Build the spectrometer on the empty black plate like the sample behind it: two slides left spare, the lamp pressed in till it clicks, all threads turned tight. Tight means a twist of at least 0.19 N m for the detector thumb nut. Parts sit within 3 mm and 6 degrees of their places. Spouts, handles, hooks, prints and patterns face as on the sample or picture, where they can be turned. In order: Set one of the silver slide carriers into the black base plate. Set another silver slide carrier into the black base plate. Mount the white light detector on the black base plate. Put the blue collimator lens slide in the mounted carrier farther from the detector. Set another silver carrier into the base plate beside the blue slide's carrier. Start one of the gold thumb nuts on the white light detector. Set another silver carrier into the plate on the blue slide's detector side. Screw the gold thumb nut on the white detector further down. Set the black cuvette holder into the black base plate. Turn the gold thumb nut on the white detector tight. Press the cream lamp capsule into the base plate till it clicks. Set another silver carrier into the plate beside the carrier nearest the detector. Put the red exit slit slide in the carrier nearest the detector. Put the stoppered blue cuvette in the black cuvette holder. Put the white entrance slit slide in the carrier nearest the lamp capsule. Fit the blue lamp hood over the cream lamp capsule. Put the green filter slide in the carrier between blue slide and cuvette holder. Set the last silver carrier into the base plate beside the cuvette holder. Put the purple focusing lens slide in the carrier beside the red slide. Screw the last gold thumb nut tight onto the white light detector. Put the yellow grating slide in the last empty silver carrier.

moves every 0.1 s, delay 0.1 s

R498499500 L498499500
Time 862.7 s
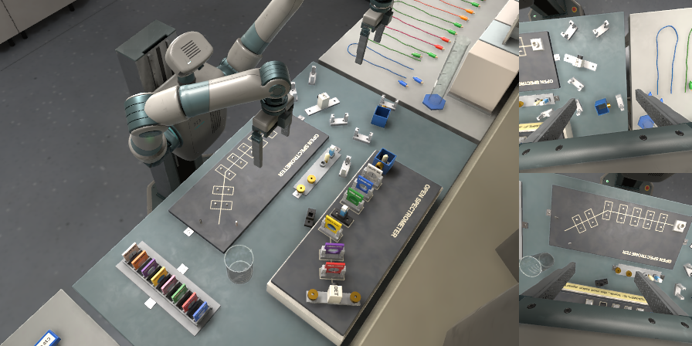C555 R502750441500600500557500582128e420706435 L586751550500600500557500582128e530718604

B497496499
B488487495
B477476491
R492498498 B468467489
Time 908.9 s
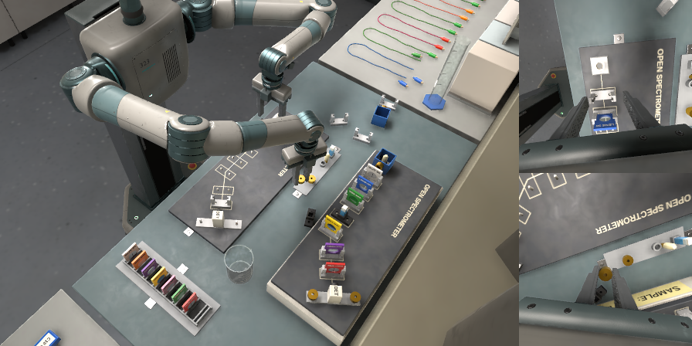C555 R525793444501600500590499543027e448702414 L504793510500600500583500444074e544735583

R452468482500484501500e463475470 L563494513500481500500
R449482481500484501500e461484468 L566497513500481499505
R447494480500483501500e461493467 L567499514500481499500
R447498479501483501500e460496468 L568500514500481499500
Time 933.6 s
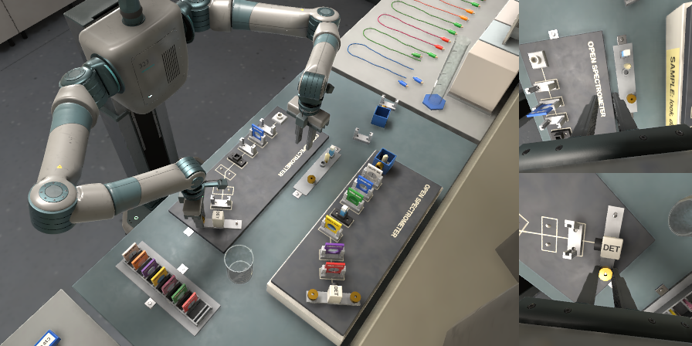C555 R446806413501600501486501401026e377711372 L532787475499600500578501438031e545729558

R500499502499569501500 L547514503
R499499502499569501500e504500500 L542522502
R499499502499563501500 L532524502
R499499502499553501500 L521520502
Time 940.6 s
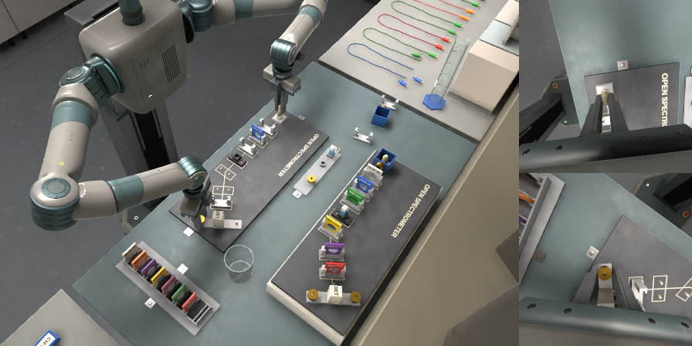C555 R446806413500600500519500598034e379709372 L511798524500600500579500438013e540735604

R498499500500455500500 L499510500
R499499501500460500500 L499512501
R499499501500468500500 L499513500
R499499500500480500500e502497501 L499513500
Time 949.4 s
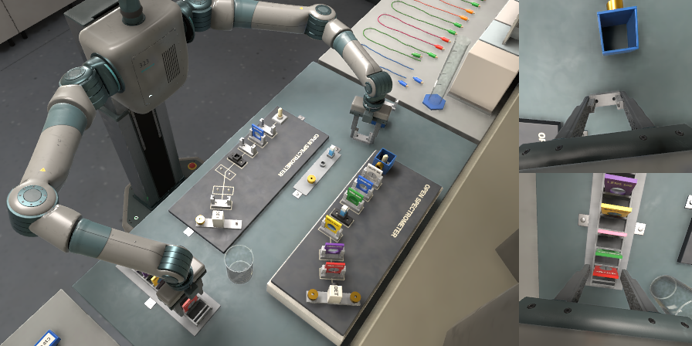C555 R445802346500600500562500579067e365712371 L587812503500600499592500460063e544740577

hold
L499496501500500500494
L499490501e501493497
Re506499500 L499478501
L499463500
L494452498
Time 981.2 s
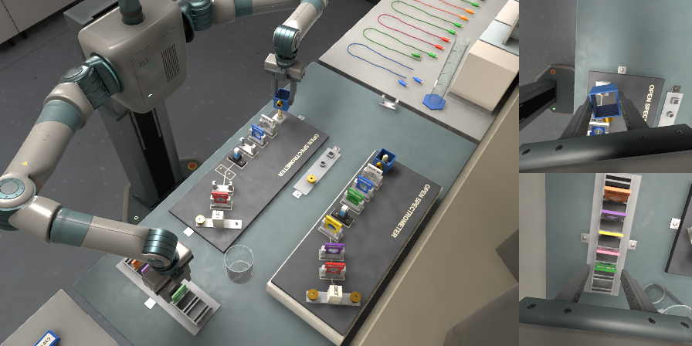C555 R436793353500600500562500579067e355707372 L513785524500600499590499457052e540728604

L496508501500517500500
L498506501
hold
hold
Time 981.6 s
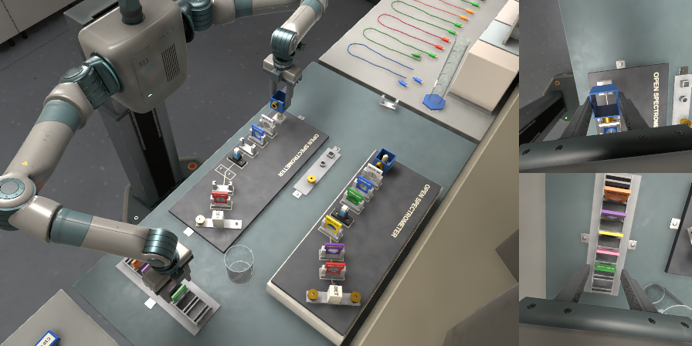C555 R436793353500600500562500579067e355707372 L511787524500600500579500439052e540730603

L500500501500501500500
hold
hold
L499499501
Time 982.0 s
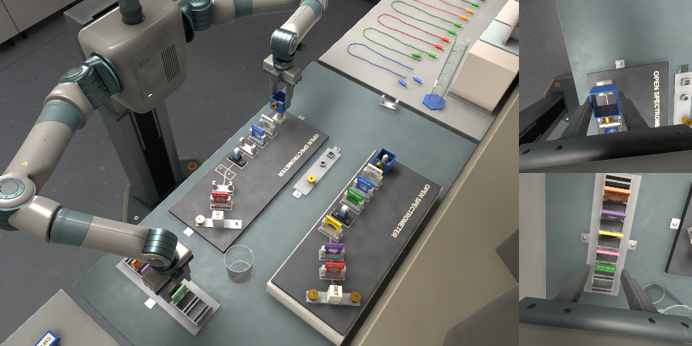C555 R436793353500600500562500579067e355707372 L511788524500600500578500438052e540730603

hold
hold
R500499502 L500499501
hold
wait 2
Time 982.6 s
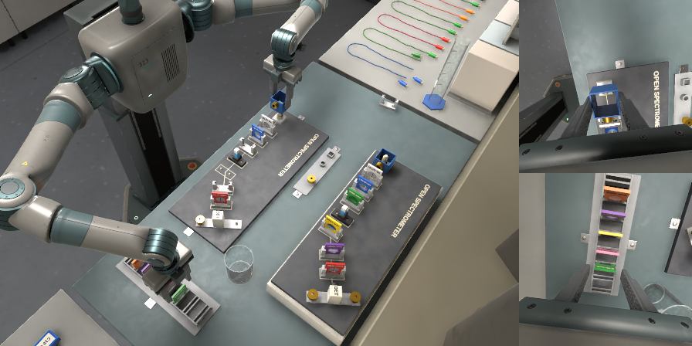C555 R437793353500600500562500579067e355707372 L511788524500600500578500438052e540730603

hold
R500504501 L499504502
R500509500 L499510502500499500500
R499515500 L500519503
R499519500 L500524502
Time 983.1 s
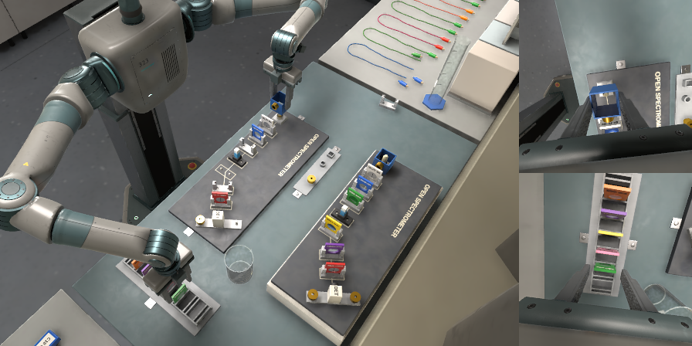C555 R437795353500600500562500579067e356708371 L511790524500600500579500438052e540731604

R499517501499500499500 L500526501
R500513501 L499525501500500499500
R499507501 L499521501
L499515501
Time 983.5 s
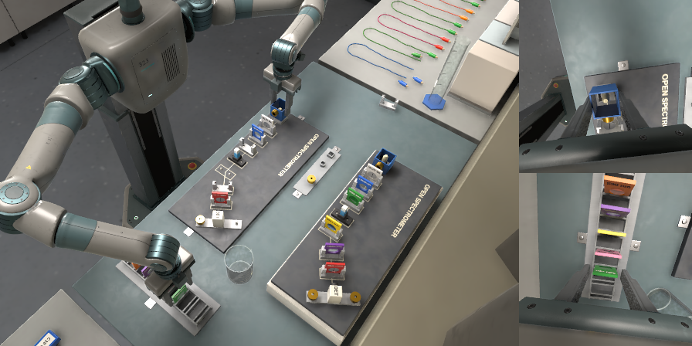C555 R437801353500600500562500579067e356710371 L512799525500600500579500438052e540735605

L499511501
L500508501
hold
hold
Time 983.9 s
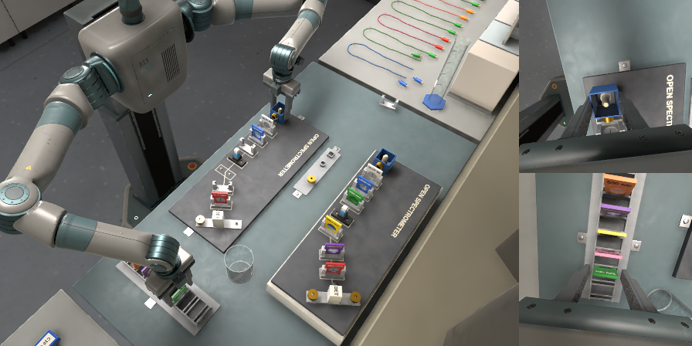C555 R437802353500600500562500579067e356711371 L511803525500600500579500438052e539738605

hold
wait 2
R500499501500500500480 L499501501
L499503501
L499504501
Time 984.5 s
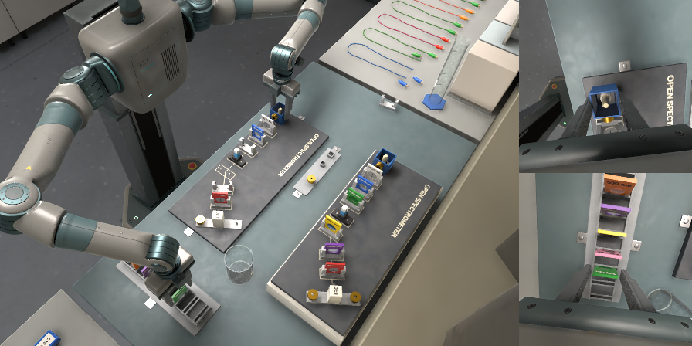C555 R437802353500600500562500579050e356711371 L512803525500600500579500438052e539738605

L500502500500500500511
R499499501500500500496
hold
L499500501
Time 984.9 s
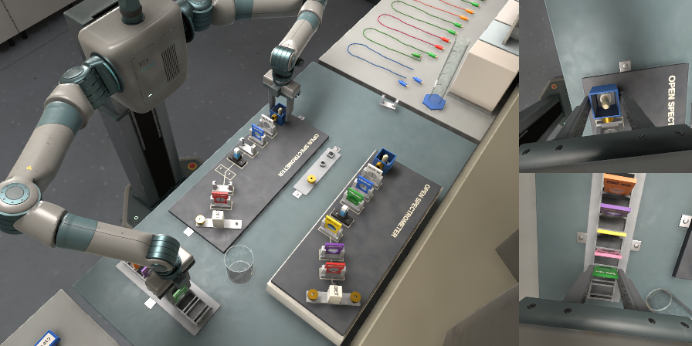C555 R437802353500600500562500579050e356711371 L512805525500600500579500438063e539739605

R499498501 L499498501
R499493501 L499494501
R499485501 L499486501
R500470502 L500472501e503483498
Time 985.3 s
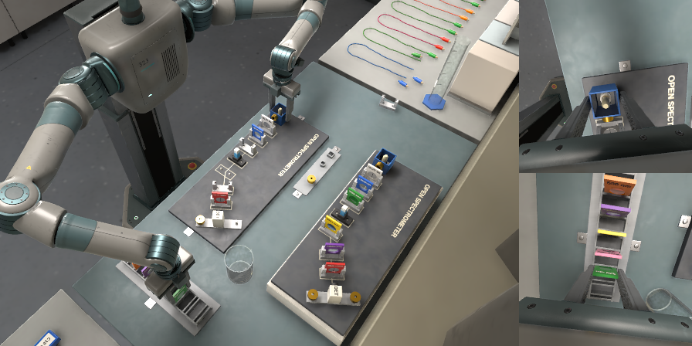C555 R437801353500600500562500579050e356711371 L512804525500600500579500438063e539739605

R501457504500502500500 L502460502
R504447513500507500500e501478504 L512460503500499500500
R507445525500513500500 L524469506
R513455540500516501500 L540483509
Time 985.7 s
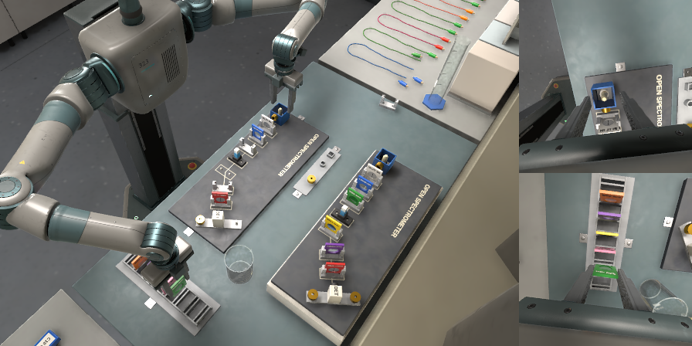C555 R437786355501600500566500576050e354706372 L514792525501600500579500439063e540732605

R517468552500518501500 L552492511500498500500
R520482559500519501500e520482503 L560498512500497500500
R521491561501519500500e523484503 L563499513500497500500
R520497562501519500500e527485503 L564500513500496499500
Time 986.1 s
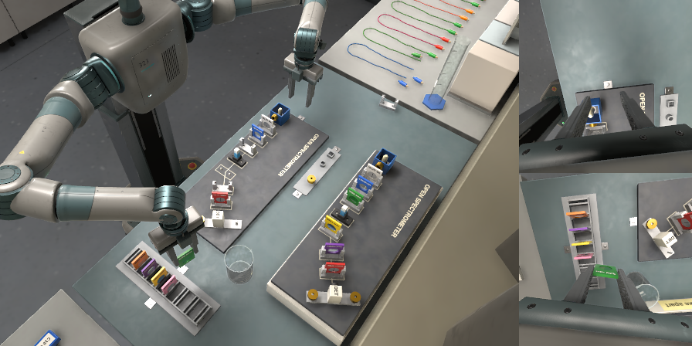C555 R443776372500600499580501560050e358699373 L532789528499600500581501441063e538730612

R520499562501519499500e531486504 L563499513500496499516
R520499562501519499500e534486505 L563499513500496499500
R520500562501519500500e538486506 L563499513500496499500
R520499563501520500500e542485508 L564500512500495499500
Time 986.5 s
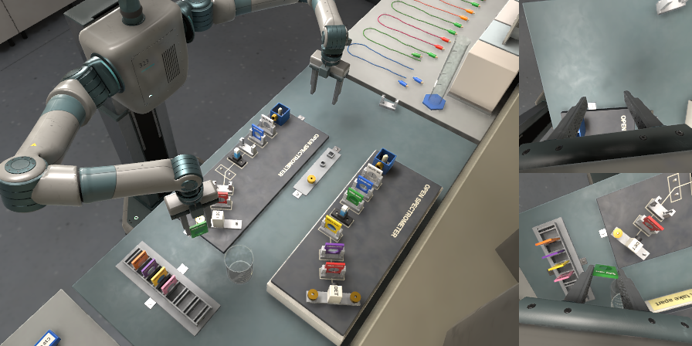C555 R451776393500600499592500540050e367693375 L554789533499600500583501444079e536730615

R520500563500520500500e544484510 L564500512500495498500
R520500562500519499500e546484513 L563500512500495498500
R520500561501519499500e548484516 L563499512500496498500
R520499561501519499500 L562499512500496499500
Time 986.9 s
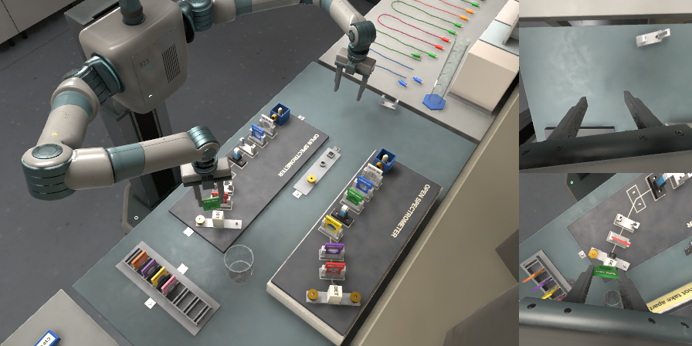C555 R458776415500600499598500518050e382687378 L576789537499600500586501449079e537729613

R519499561501520500500 L563499511500496499500
R519499562501520500500 L563503511500496498500
R519499562500519500500e553484530 L562508511500497498500
R520499561500519499500e552484533 L559517511500497498500
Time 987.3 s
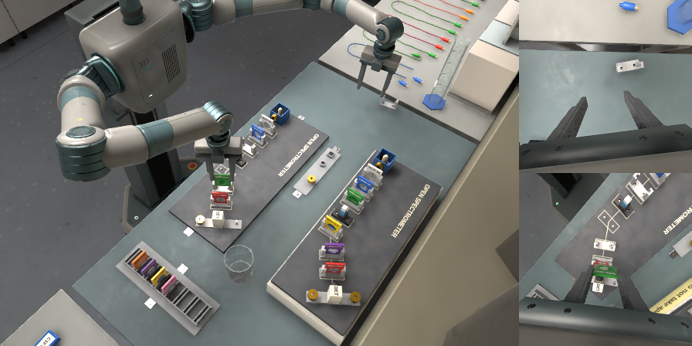C555 R465776436499600499600501494050e400681386 L598790541499600499588501453079e540729605

R520499561500519499500e551485536 L554524510
R520499561501519499500e550487539 L540523507501499498500
R520500561501519499500e549489542 L525517504
R519504561501519499500e548492545 L512508501
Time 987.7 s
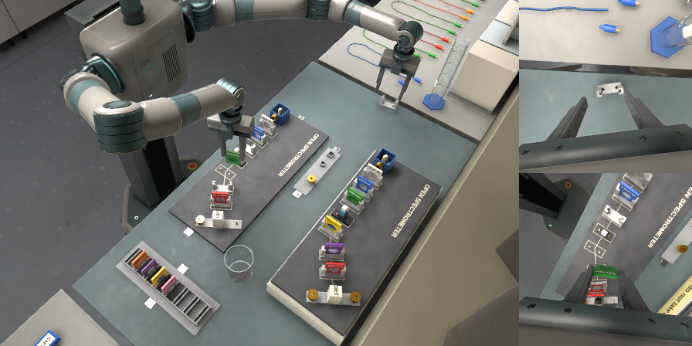C555 R473776458500600499596500472050e418675399 L615797545499600499589501455079e543731592

R518509561501519499500
R518518559500519499500
R516524554500519499500
R512523540501517499500
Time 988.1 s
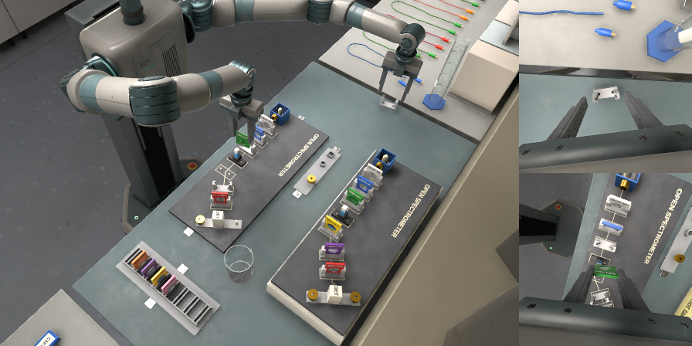C555 R479780478500600499587500451050e434673415 L618799545500600500589500455079e544732589

R507517525501513499500
R503509511
R500503503500503500500 L497498499
R498500501500501500500
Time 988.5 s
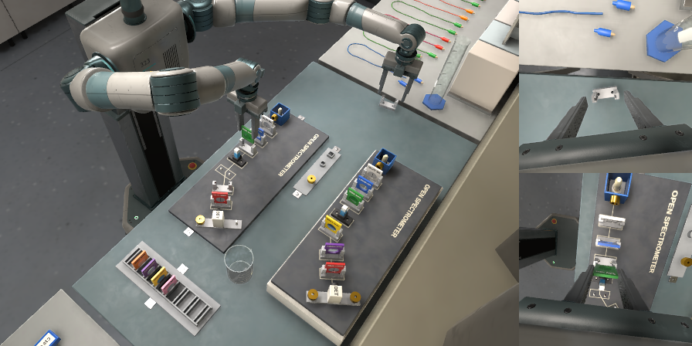C555 R482786487500600500579500439050e443675425 L618799545500600500589500455079e544732589

hold
hold
hold
hold
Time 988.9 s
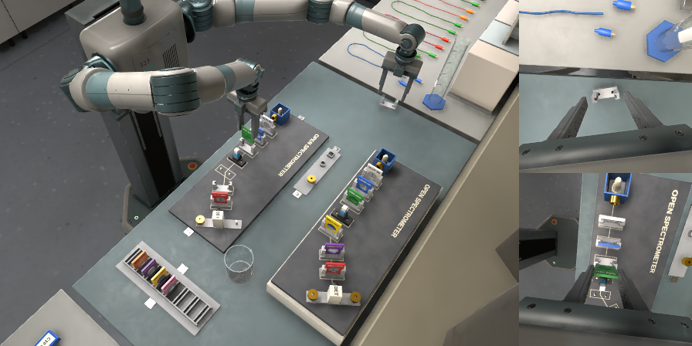C555 R482786487500600500579500438050e444675425 L618799545500600500589500455079e544732589

hold
R498499498 L498497498
hold
hold
hold
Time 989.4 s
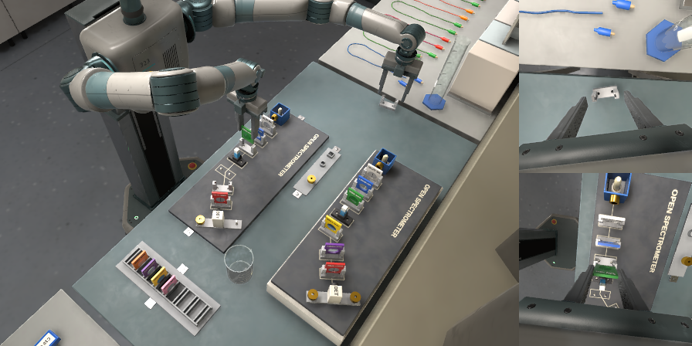C555 R482786487500600500579500438050e443675425 L618799545500600500589500455079e544732589

hold
R498502500 L497504500
R497504500500499500500 L497511499500499500500
R497505500 L497519499
R498505500 L498524499
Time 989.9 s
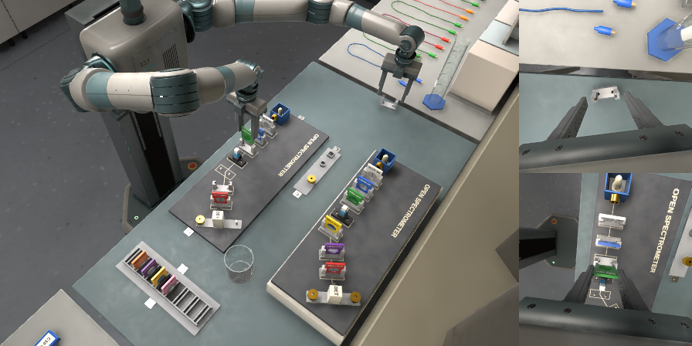C555 R482787487500600499579500439050e444676425 L618801544500600500590500456079e544733589

R499505500 L498524499
R499505500 L498522500
R499504500e503502501 L498516500
R498503500 L498510500
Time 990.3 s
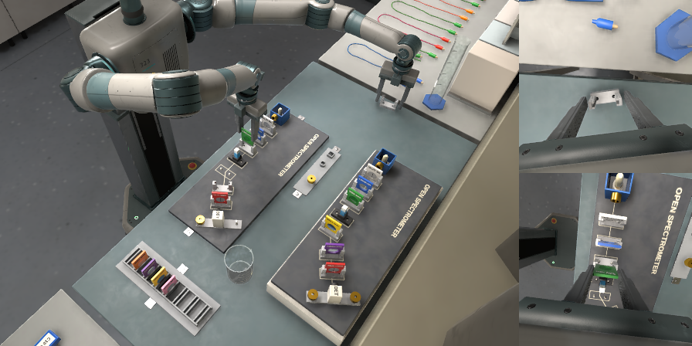C555 R482789487499600500579500439050e445677425 L617810544500600500590500456079e544737588

R498502499
hold
hold
hold
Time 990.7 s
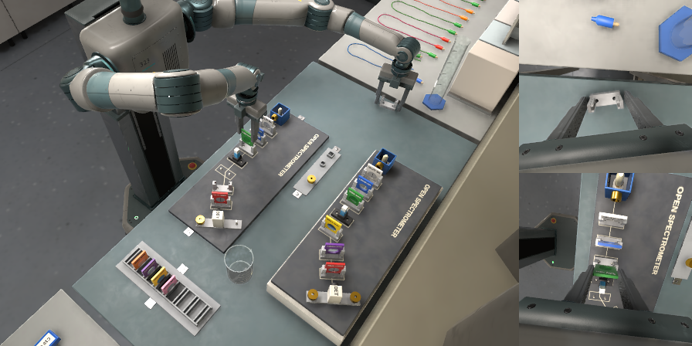C555 R482790487500600500579500439050e445677426 L617812544500600500590500456079e543738587

R498504500 L498499500500500500480
R498509500
R498514500
R499515500
R499513500
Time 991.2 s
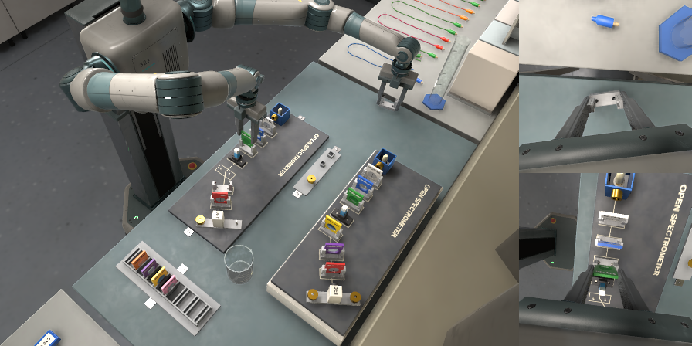C555 R482792487499600500579500439050e446678426 L617812544500600500590500456063e543738587

R499509500 L499499500500500500494
R498505500
R499502500500500499512
L498499500
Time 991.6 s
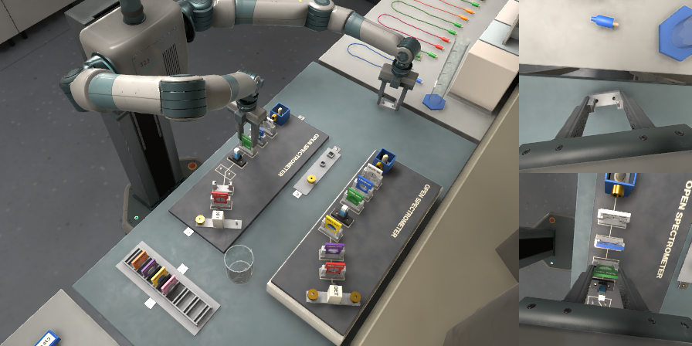C555 R482796487499600500579500439050e448681426 L618812544500600500590500456063e544738587

R499500500
hold
R498498500 L498498500
R498493500 L498493500
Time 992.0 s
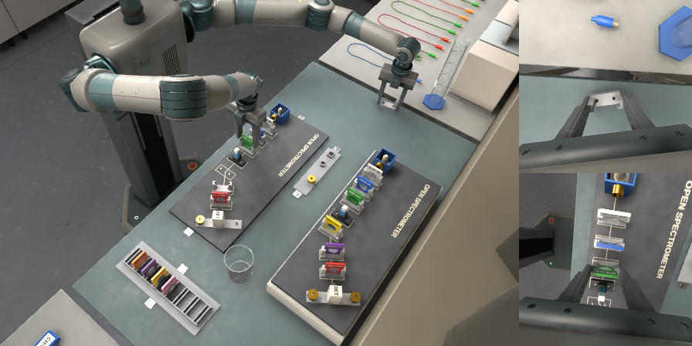C555 R482797487500600500579500439062e448681426 L618812544500600500590500456063e544738587

R498486499 L498485500
R496473496500496500500 L498469499
R491464489500491500500 L496455499e501477501
R482466475500486500500 L491445496e500475504
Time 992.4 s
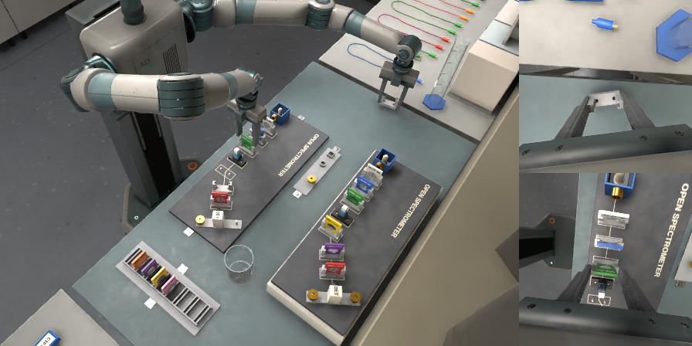C555 R482793487500600500580500440062e446679425 L618808544500600500590500456063e544737588

R474476460500482500500e463492461 L484441493e500475508
R467488449500480501500e458499453 L473442487e499479511
R464495443500479501500e454504450 L463447481500501500500e498481513
R463499441500479501500e450508450 L456460478
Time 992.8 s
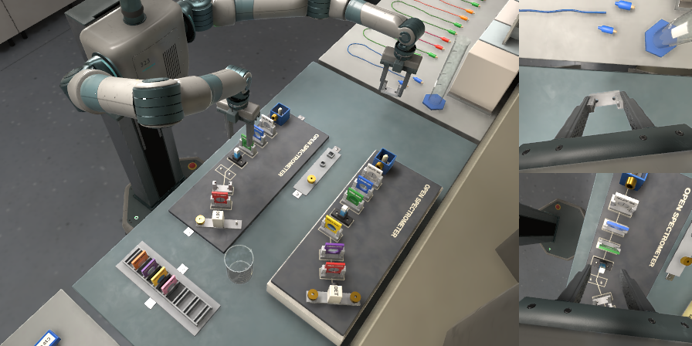C555 R475783475501600500590499457062e434674413 L613789542500600500590500456063e544728592

R463500441500479500505e446511451 L453475477
R462500442500479500500e442512454 L452488477500501501500
R462499442500479501500e439513457 L451495476
R462499441500478501500e436516461 L451498476500502501500
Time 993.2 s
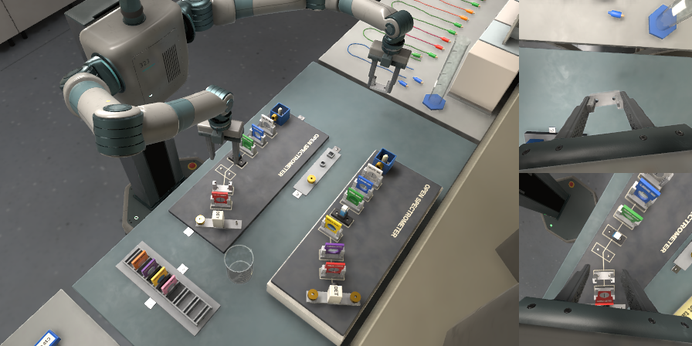C555 R463783454501600500598499481067e414677396 L599779534501600500589499455063e542725598

R463499441499478501500e434516465 L451499476
R462500441499479500500e432518470 L451500475500502501500
R462500442499479500500e431519475 L451500475500502501500
R462500442500479501500e431520479 L451500475499502501500
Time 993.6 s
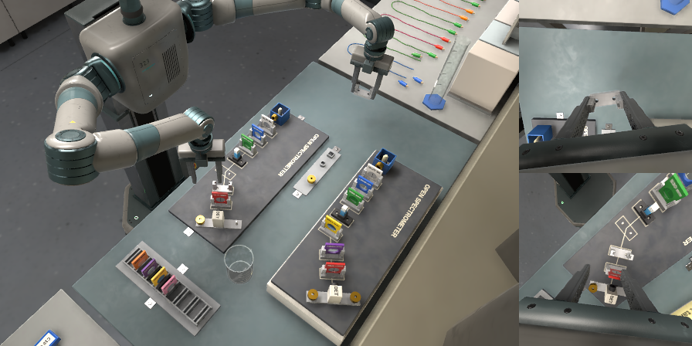C555 R451783434500600500600499507067e391682382 L583779526501600500588499453063e542725600

R462499441500478501500e431521484 L451499475499503501500
R462499441499478501500e431524487 L451499476
R463499441499478500500e434534490 L452499476500503501500
R463500441499479500500 L452499476
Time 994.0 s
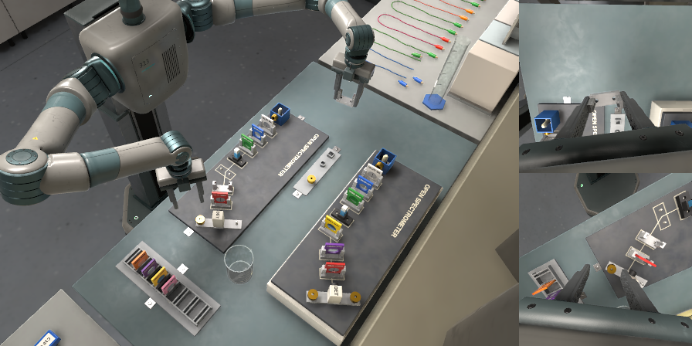C555 R438783413500600501595499532067e365690376 L566779517501600500587499451063e542726598

R463500441500479501500 L452499476500503501500
R463503441499479501500 L452499476
R463508442499479500500 L452499477500503500500
R465518444499479500500 L453499477
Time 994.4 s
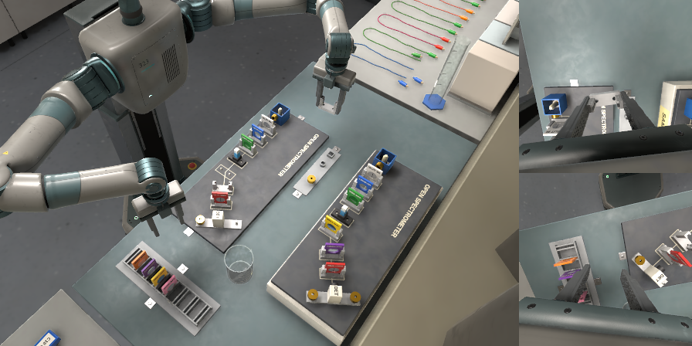C555 R426784393500600501584499555067e343702375 L550779508500600500586500448063e543726592

R467525448499479500500 L453499476500503501500
R475524460499481501500 L453499476e504497469
R484517474499485501500 L452499476500503501500e504496467
R492508488499491500500 L453499477e502499466
